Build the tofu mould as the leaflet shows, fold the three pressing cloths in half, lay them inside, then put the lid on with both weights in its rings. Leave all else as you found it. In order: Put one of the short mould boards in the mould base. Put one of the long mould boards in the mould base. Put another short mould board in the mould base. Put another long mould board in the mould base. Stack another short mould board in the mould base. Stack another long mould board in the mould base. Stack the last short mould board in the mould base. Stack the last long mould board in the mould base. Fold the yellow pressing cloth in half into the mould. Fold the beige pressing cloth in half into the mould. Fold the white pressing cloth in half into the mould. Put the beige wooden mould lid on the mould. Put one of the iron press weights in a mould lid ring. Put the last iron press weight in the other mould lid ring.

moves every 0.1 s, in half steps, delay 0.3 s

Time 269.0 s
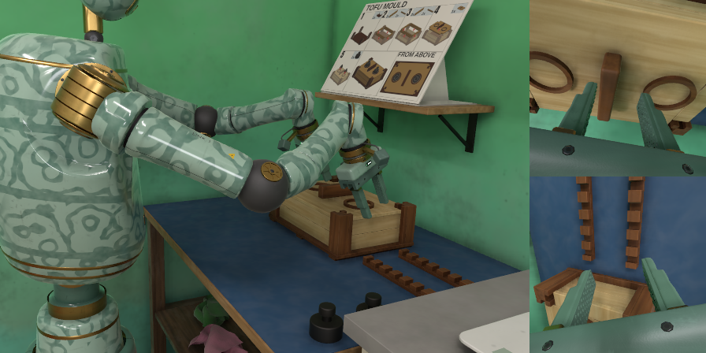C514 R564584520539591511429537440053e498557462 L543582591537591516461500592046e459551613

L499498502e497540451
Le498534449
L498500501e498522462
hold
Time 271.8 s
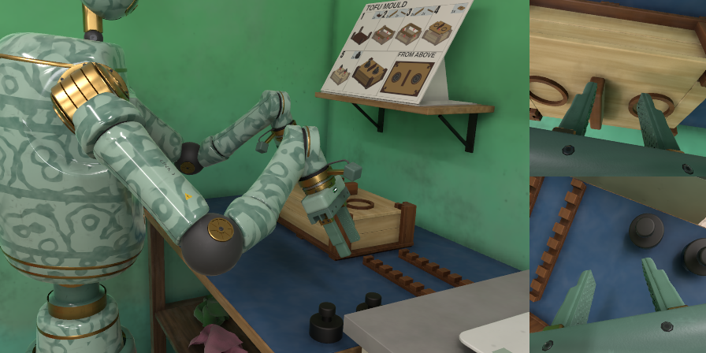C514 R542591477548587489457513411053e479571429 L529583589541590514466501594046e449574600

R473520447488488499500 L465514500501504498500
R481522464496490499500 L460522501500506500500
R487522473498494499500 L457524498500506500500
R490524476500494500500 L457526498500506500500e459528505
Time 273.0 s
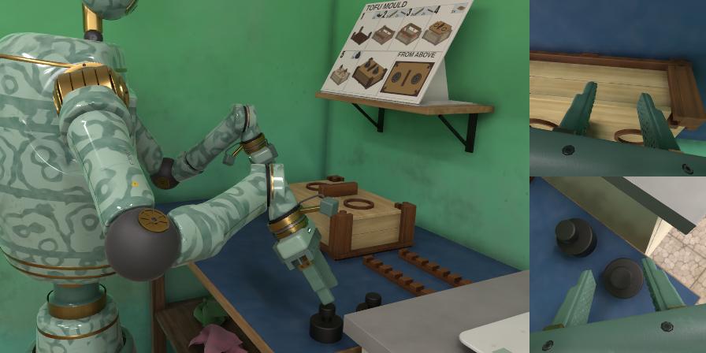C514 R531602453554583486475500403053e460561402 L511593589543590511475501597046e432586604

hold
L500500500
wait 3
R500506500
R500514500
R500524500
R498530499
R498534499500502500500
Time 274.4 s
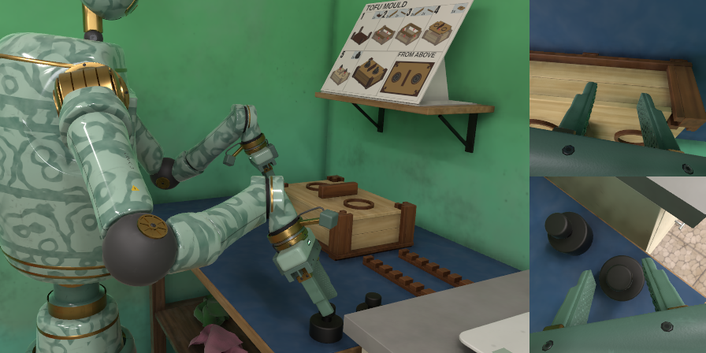C514 R531609453553583485474500403053e458565403 L511593589543590511475501597046e432586604

hold
hold
R500498500
R500498500500500500460
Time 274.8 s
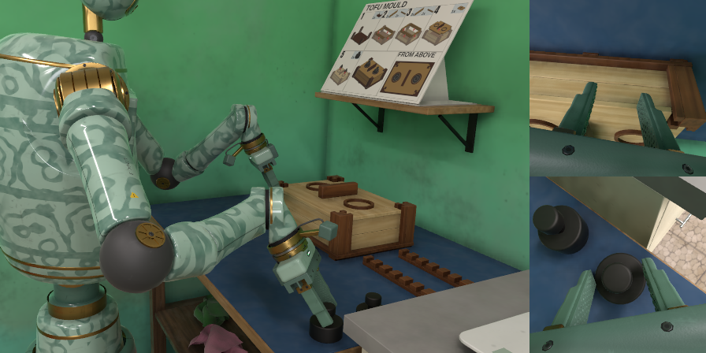C514 R531613453553583485474500403053e457566404 L511593589543590511475501597046e432587604

R500498500500500500460
R500498500500500500460
R500498500500500500490
R500498500500500500490
R500498500500500500490
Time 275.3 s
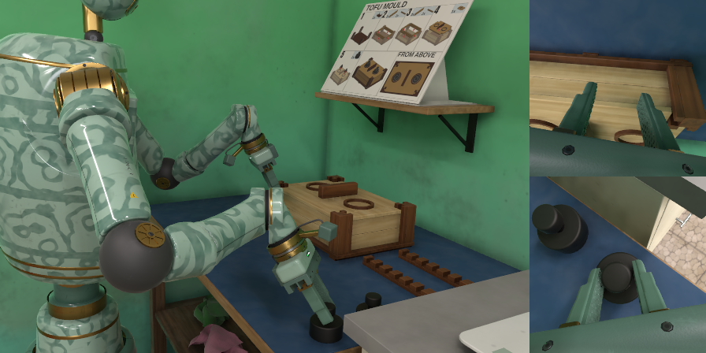C514 R531613453553583485474500403029e457566404 L511593589543590511475501597046e432587604

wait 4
R500488500
R500474500
R499454502501498498500
R498444506501496498500
R498436514501492498500
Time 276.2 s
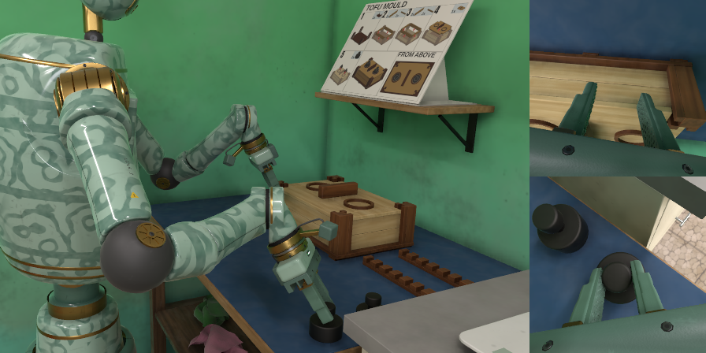C514 R531611453553584485474499403029e458565404 L511593589543590511475500597046e432587604

R500438523501488498500 L499500502
R501440527499486498500
R501444525498486499500
R502452523500488500500
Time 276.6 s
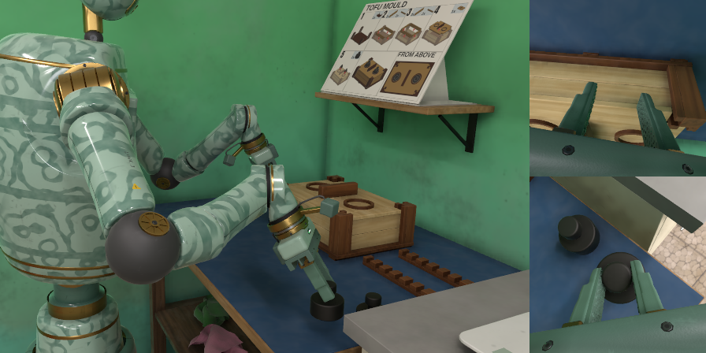C514 R531601455554583488478500402029e460562403 L511593589543590511475501597046e432587604

R501464517501492498500 L498498499
R500480508501496498500
hold
hold
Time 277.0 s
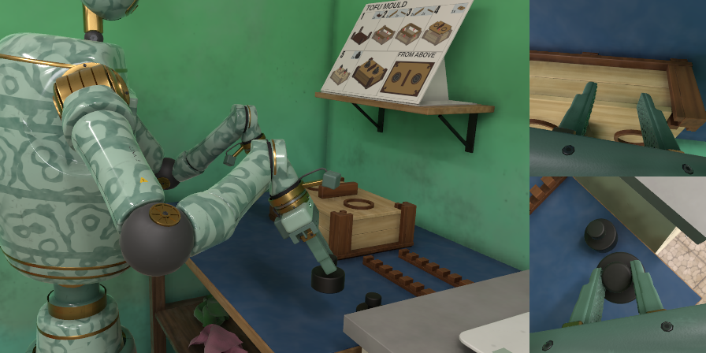C514 R531592460554584492487500401029e464560403 L511593589543590511475501597046e432586605

hold
B500500501
B500500510
B500500526
B500500544
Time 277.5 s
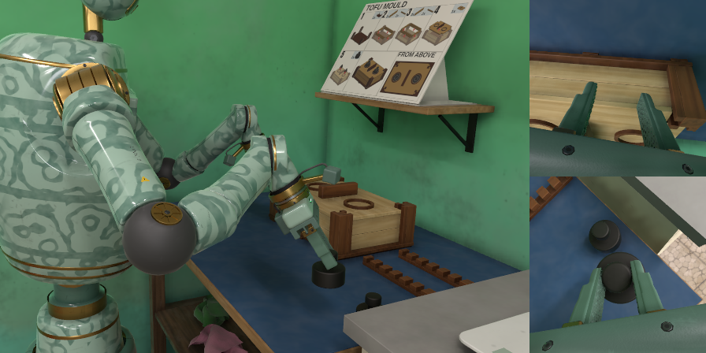C514 R532590461555583493488500401029e465560404 L511593589543590511475501597046e432587604

B500500557
B500500565
B500500567
B500500563
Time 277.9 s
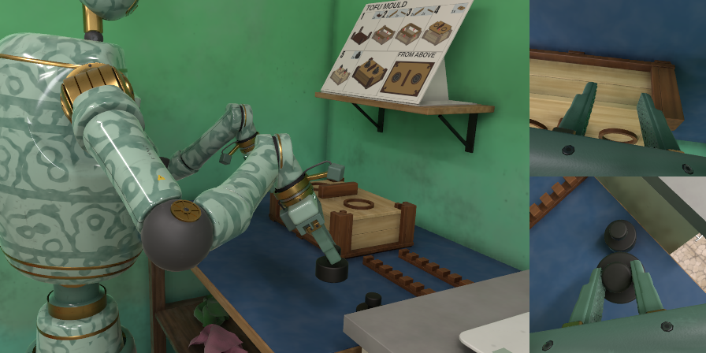C514 R535590470555583497495500400029e472559409 L506593596542590514468500595046e426586607

B500500553
B500500537
B500500519
hold
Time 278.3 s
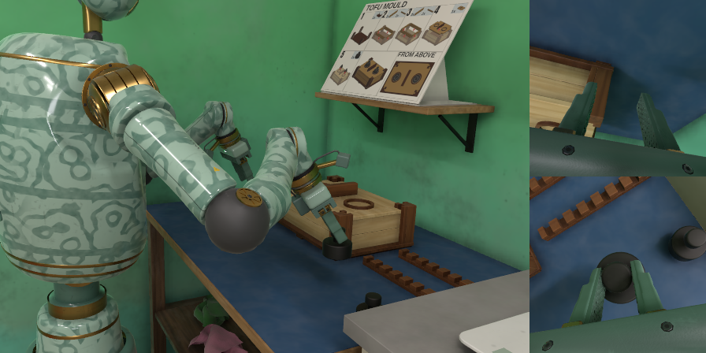C514 R541590499555583508515500401029e494560428 L487593617538590522450501586046e405587611

hold
hold
hold
R494488515500496500500
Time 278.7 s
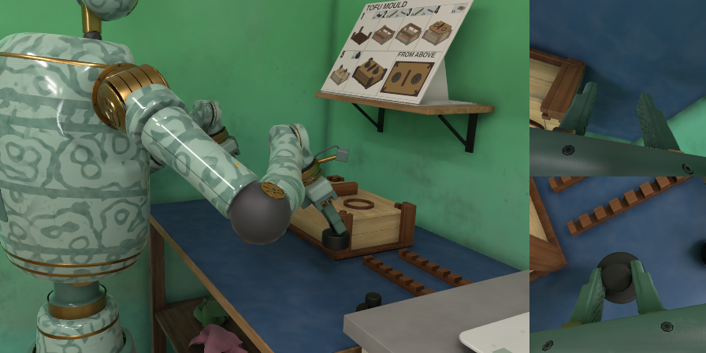C514 R542590507554583511520500402029e497560432 L481593622537590524445501584046e402587611

R494480534500492500500
R491472556501486498500
R488466571501482498500
R485462579501480498500
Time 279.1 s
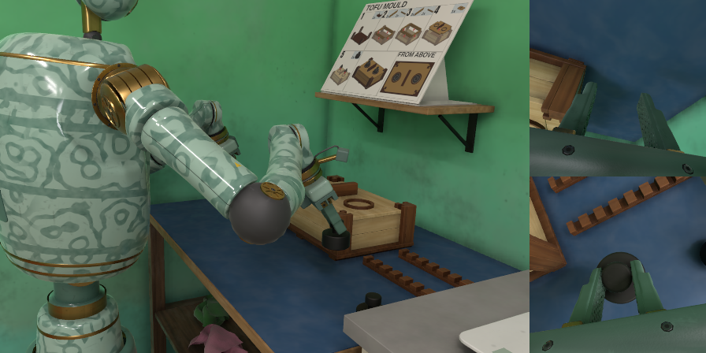C514 R542589508554583512522500402029e498561434 L482593622537590524445500584046e402587611

R487460580501480498500
R487462580500480500500
R487462580500480500500
R485462579501480498500e519504576
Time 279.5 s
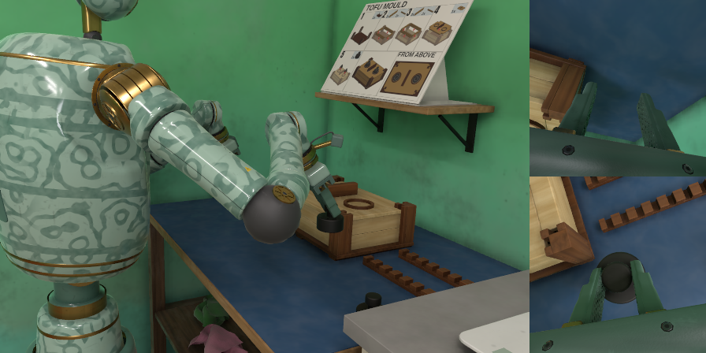C514 R540584521552583517532500405029e502564444 L482593622537590524445500584046e402586611

R485464579501480498500
R489474580503482499500
R494484583502484501500
R496492584500484500500
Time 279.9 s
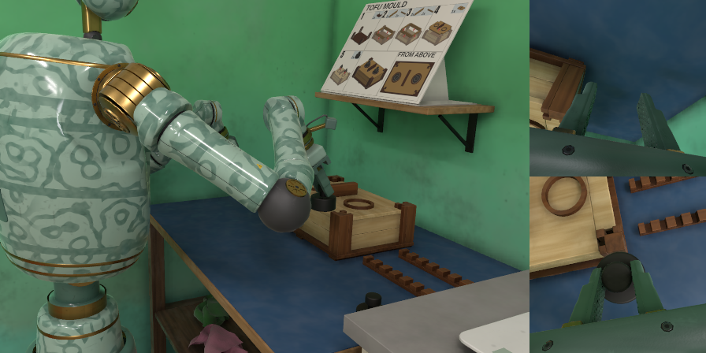C514 R537577540549583525547500412029e508565464 L482593622537590524445500584046e402586611

R498492585501484498500
R496492584501486498500
R496494584501486498500e491498574
R496494584501486498500
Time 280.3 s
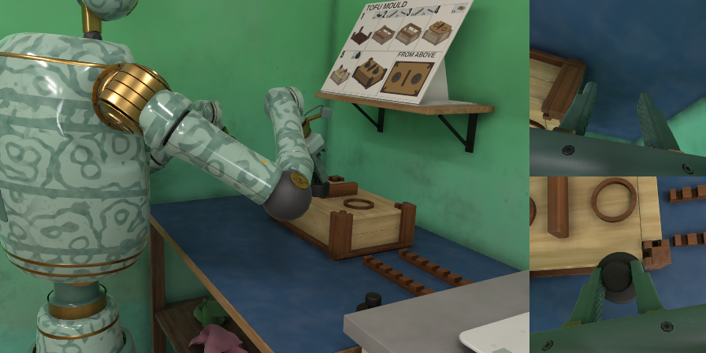C514 R537575557545584531557500418029e509564479 L482593622537590524445500584046e402587611

R496492584503486499500
R497492583503486499500
R497492583503486499500
R501494583500486500500
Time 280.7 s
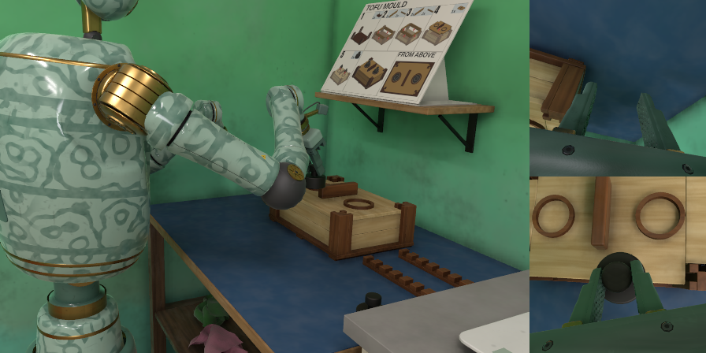C514 R536575573542584535564499423029e508564491 L482593622537590524445500584046e402587611

R507498582500488500500
R518502577501490498500
R527506574503492499500
R532512570503494499500
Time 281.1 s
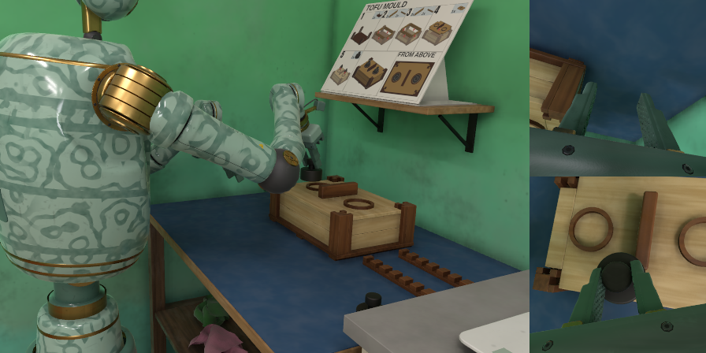C514 R536574591538584539572500430029e506559505 L482593622537590524445500584046e402587611

R528518565503496499500
R520524545
R513526523501498498500
R508516506
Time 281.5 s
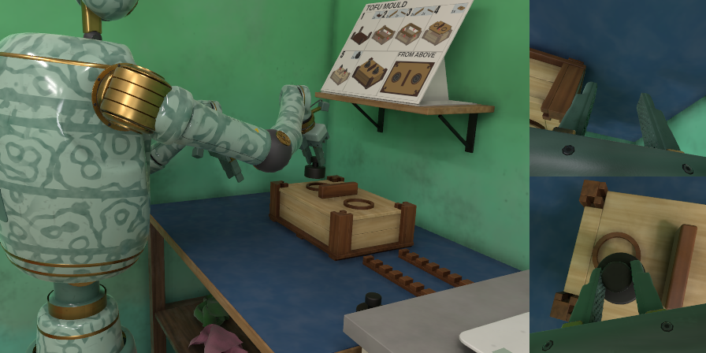C514 R541577607535584541576500435029e502551518 L482593622537590524445500584046e402587611

R503502499501500498500
hold
hold
R501500496
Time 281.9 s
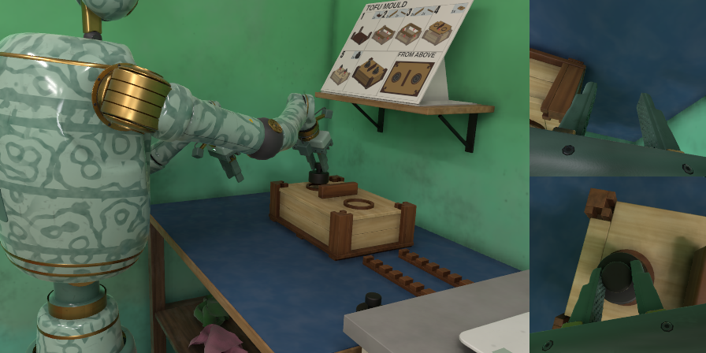C514 R545583614534584542577500436029e498547524 L482593622537590524445501584046e402587611

R502504494
R501508496
R499508497
R498510499
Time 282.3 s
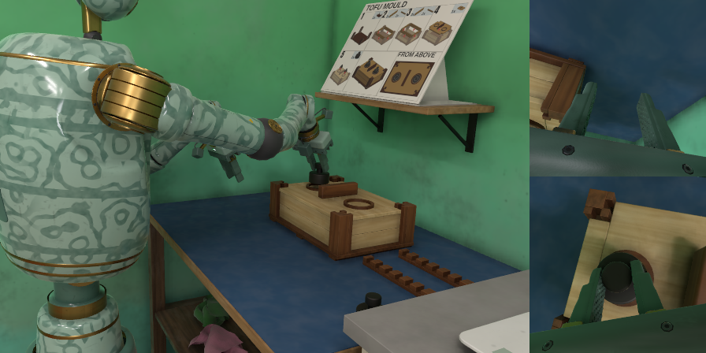C514 R545584614535584542577500436029e499548524 L482593622537590524445501584046e402587611

R498508499
R498508499
R498504499
R497504498
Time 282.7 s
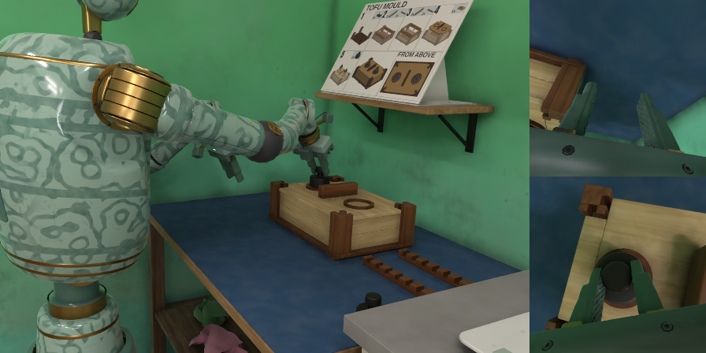C514 R545586613535584542577500436029e498549524 L482593622537590524445501584046e402587611

R498504499
hold
hold
R498500499
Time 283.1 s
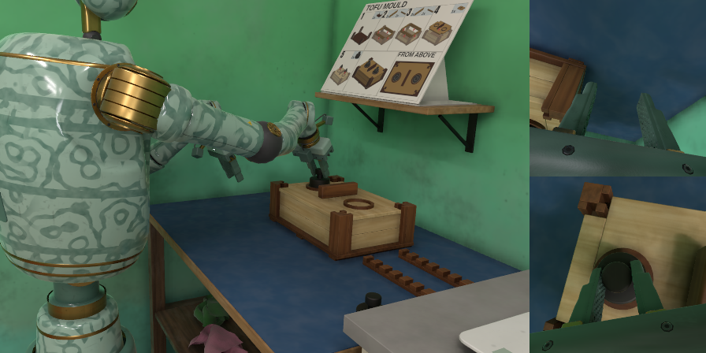C514 R545587613535584542577500436029e498549524 L482593622537590524445501584046e402587611

R498500499500500500523
hold
hold
hold
R499496497
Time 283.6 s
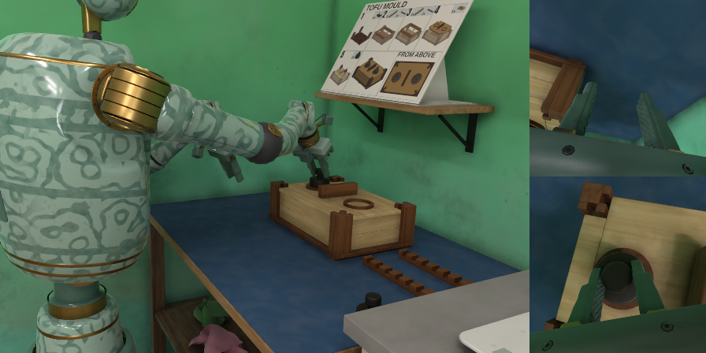C514 R545587613535584542577500436052e498549524 L482593622537590524445501584046e402587611

R493482493
R487466484502502501500
R475454469501504503500
R469450453499506502500
R466458436499510502500
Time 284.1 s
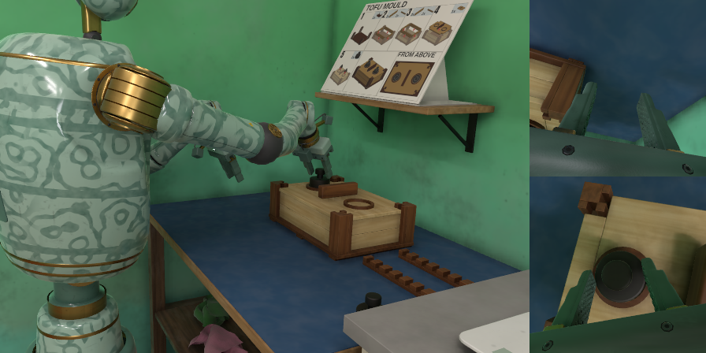C514 R544585613535584542577500436052e499550522 L482593622537590524445501584046e402587611

R471470425500514500500
R482488416499516502500
R493502411497518501500
R498508407497518501500
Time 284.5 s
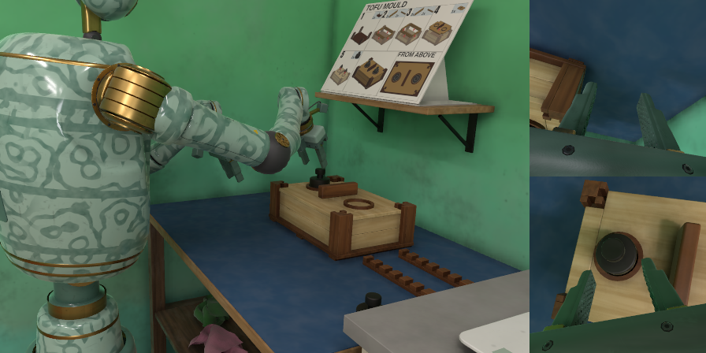C514 R539576604536584541574501433052e503554515 L482593622537590524445501584046e402587611

R498508407499520502500e505536436
R499508405499520502500
R499508405499520502500
R499508405497520501500
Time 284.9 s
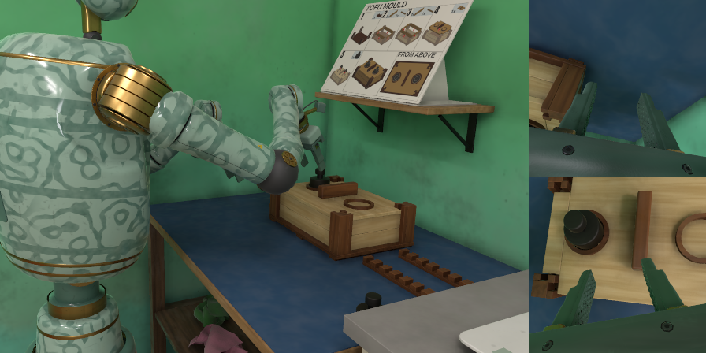C514 R537575586541584536565501424052e506561501 L482593622537590524445501584046e402587611

R500508408497520501500
R503510407499520502500
R507512408499520502500e497512426
R512516407500520500500e493510425
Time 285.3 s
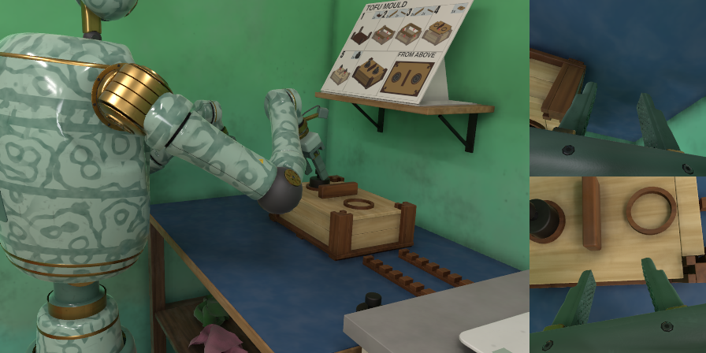C514 R537577564547584529553501415052e507567484 L482593622537590524445501584046e402587611

R514520408500520500500e491506424
R517520408497520501500e491500421
R517518410497520501500e488496424
R517518410499520502500e485492422
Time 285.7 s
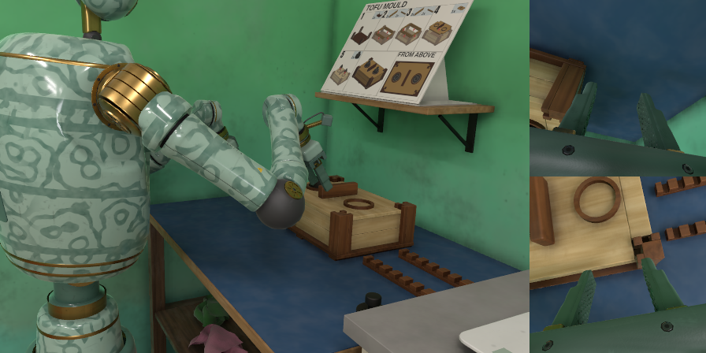C514 R539580546550583523540501409052e506569468 L482593622537590524445501584046e402587611

R516520409500520500500e482490420
R516520409500520500500e479486420
R517518410500518500500e476480421
R517518410499518502500e475474423
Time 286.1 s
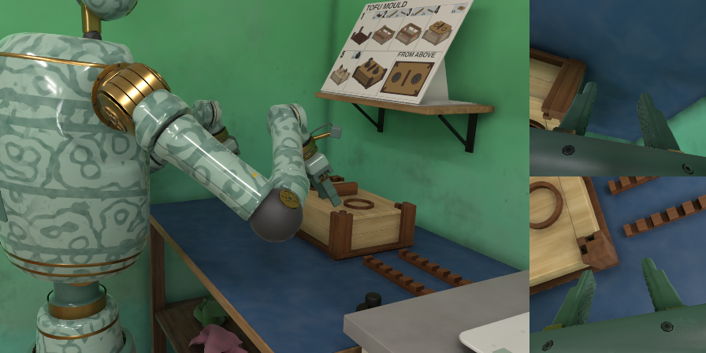C514 R542583527553584516527501404052e503568451 L482593622537590524445501584046e402587611

R516518409497520501500
R516518409498520499500
R516518409500520500500
R516518409500520500500e471450432
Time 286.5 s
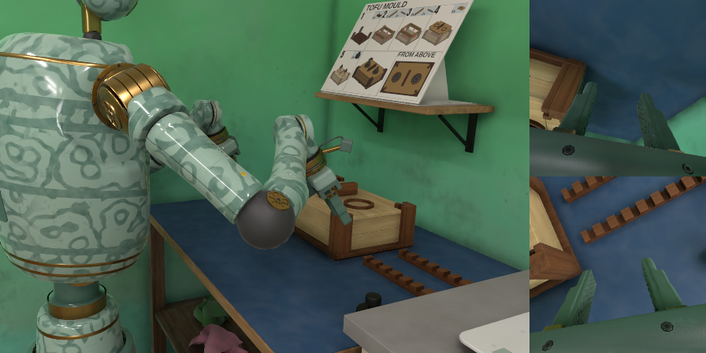C514 R545587511554584510516501401052e499564439 L482593622537590524445501584046e402587611

R516518409500520500500e471444439
R514520408499520502500
R514520408497520501500
R512530414498518499500e485420461
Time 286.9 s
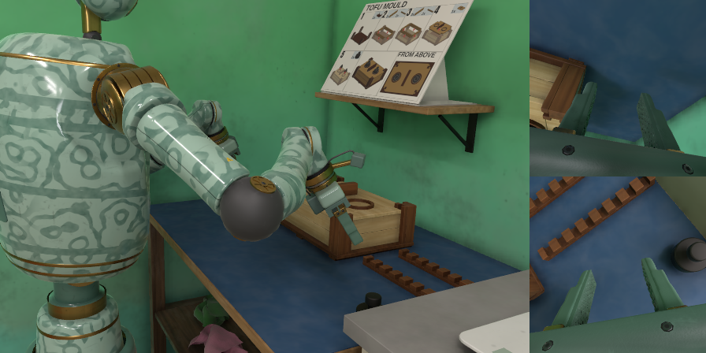C514 R549591490555583501500501400052e492552421 L482593622537590524445501584046e402587611

R512538426500514500500e479456471
R507540444500510500500
R503534461
R499522480500504500500
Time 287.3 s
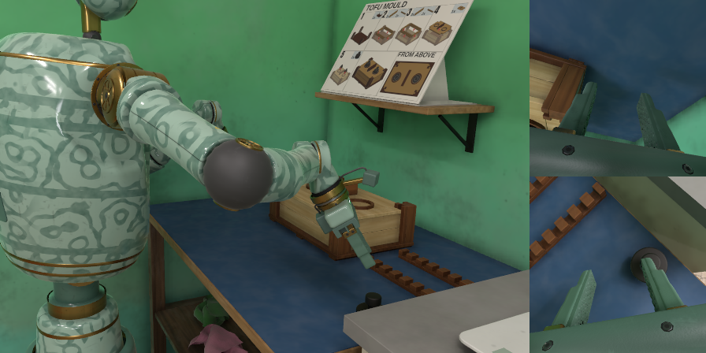C514 R552595474555583494488501401052e489539413 L481593622537590524445501584046e402586611

hold
hold
hold
hold
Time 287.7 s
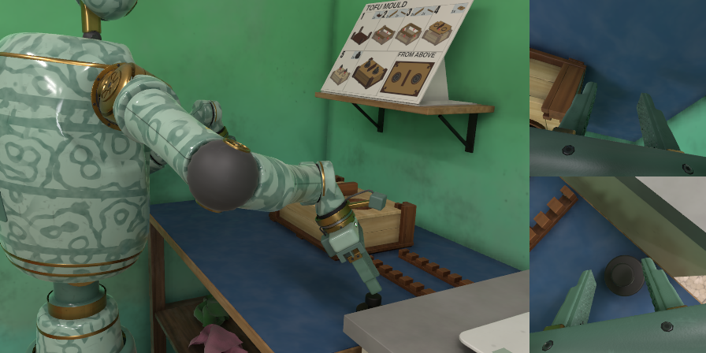C514 R553602465555583492484501401052e484540411 L481593622537590524445501584046e402586611

R498506499
R501512498
R501520498497500501500
R501526498
R503530499
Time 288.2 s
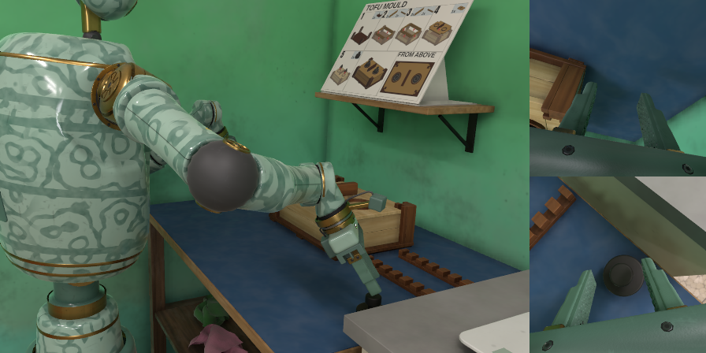C514 R553603465555583491483501401052e484541411 L482593622537590524445501584046e402586611

R500530500
R500524500
R500518500
hold
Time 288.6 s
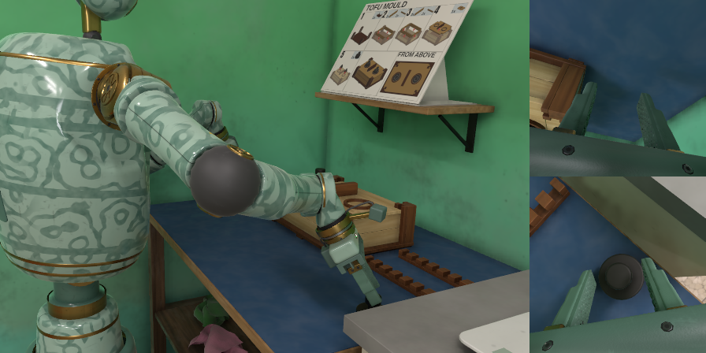C514 R554609465555583490483499401052e485545412 L482593622537590524445501584046e402586611

R500502500
hold
R498500499500498500460
R498500499500498500460
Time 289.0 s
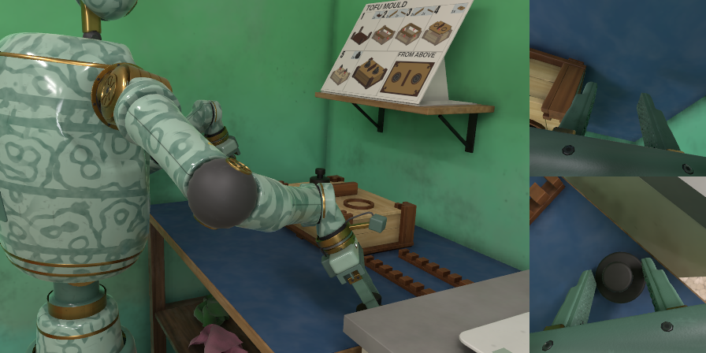C514 R554612465554583490483500401052e484547413 L482593622537590524445501584046e402586611

R500498500498500499460
R500498500500500500490
R500498500500500500490
R500498500500500500490
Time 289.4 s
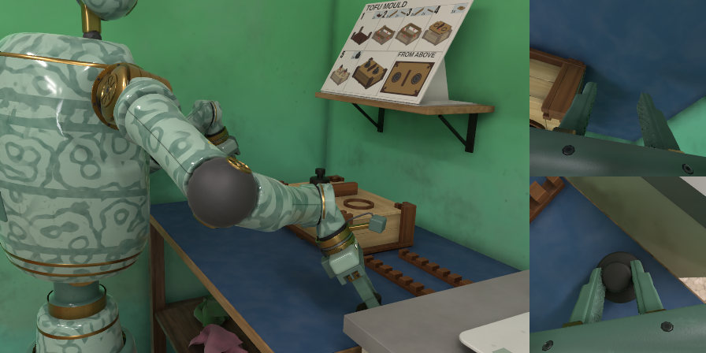C514 R554612465555583491484499401029e484547412 L482593622537590524445501584046e402586611

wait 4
R501482503
R500464507499500497500
R500446524499498497500
R497438544501492498500
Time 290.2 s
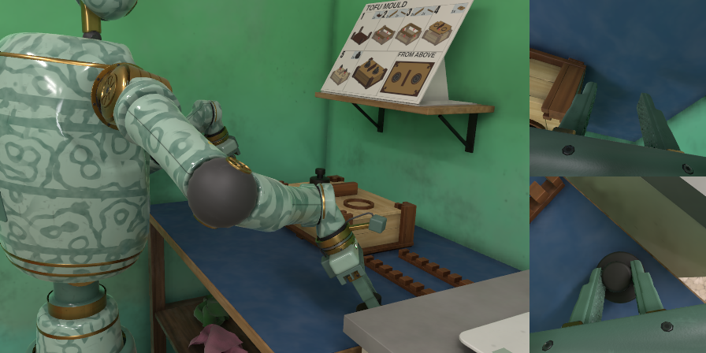C514 R554612465554583491484499401029e484546412 L482593622537590524445501584046e402586611

R500438560501488498500
R500444568501484498500
R501450573501484498500
R499450572501484498500
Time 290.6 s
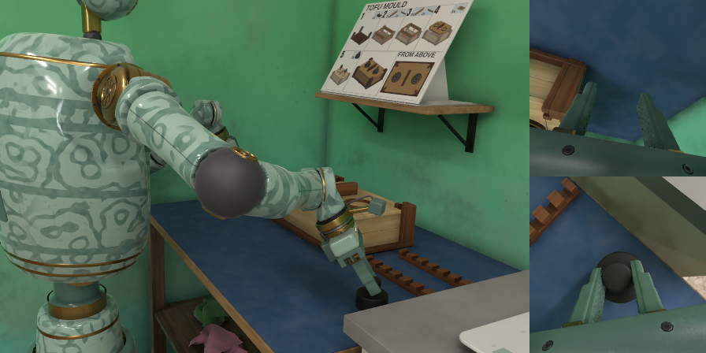C514 R554602471555583492487500401029e488544414 L482593622537590524445500584046e402586611

R500454575501482498500
R502458579501480498500
R504462580501478498500
R504464580501478498500
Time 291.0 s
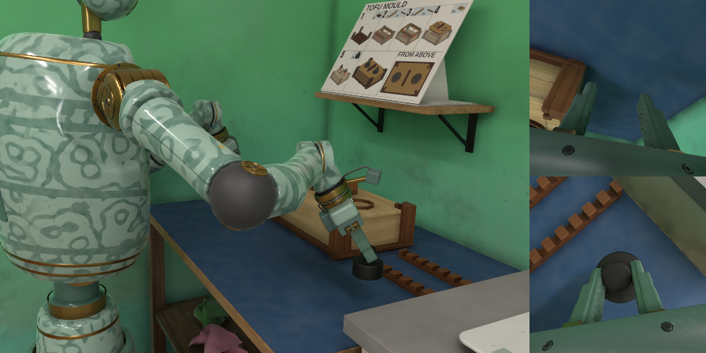C514 R554594483555583498496500400029e491550420 L482593622537590524445500584046e402586611

R505464578501480498500
R504464580500480500500
R504464580500478500500
R502466579501478498500e526518568
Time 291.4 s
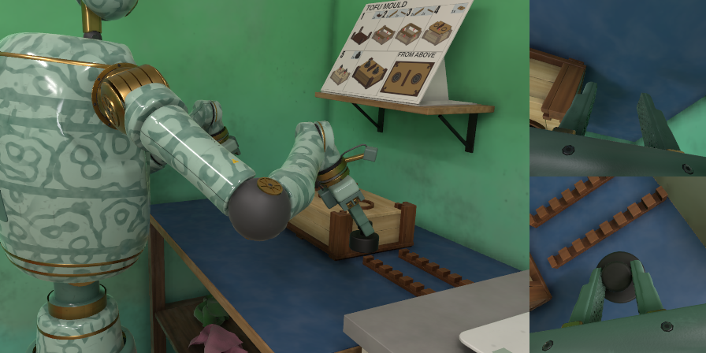C514 R555587499555583506511500401029e497558431 L482593622537590524445500584046e402586611

R503466577501480498500
R503468577501480498500
R508478581501482498500
R510490582501484498500
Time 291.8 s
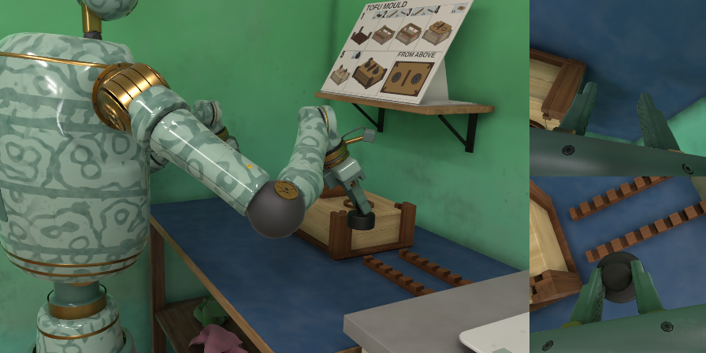C514 R556580518553584515528499404029e505563449 L482593622537590524445500584046e402587611

R513494581500486500500
R514494579500486500500
R514494579503486499500
R514496579503486499500
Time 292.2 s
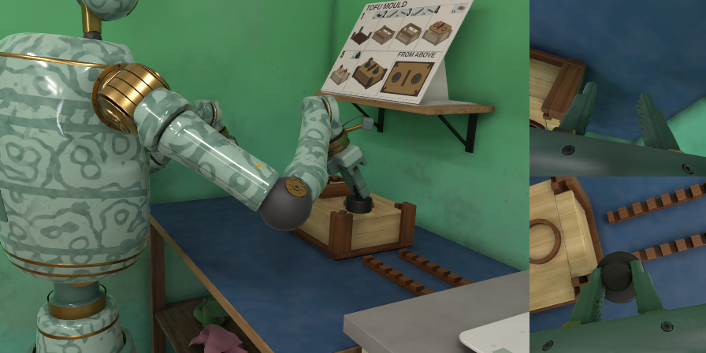C514 R558578532551583520538499408029e508564460 L482593622537590524445500584046e402587611

R514496579501486498500
R514496579501486498500
R513502577501486498500
R510510570501488498500
